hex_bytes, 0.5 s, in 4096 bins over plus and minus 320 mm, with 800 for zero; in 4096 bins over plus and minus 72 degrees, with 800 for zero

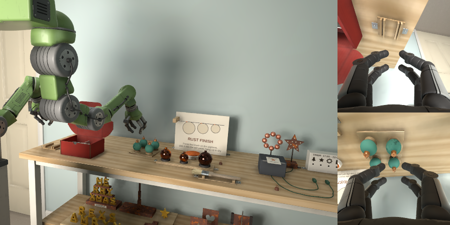R -165 337 1428, 18 87 46, -93 0 37, 34, tips 18 -25 146, 18 25 147, -18 25 147, -18 -25 147. L -687 314 1433, 7 87 49, -99 1 12, 21, tips 18 19 147, 18 -19 146, -18 -19 147, -18 19 147. Base. Camera 477, 1 16 99, 100 -5 0

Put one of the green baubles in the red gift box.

81E80486B800800800BB2800800800800800800800800800800800800800800800800800800D48800800800800800800800800800800800800800800800
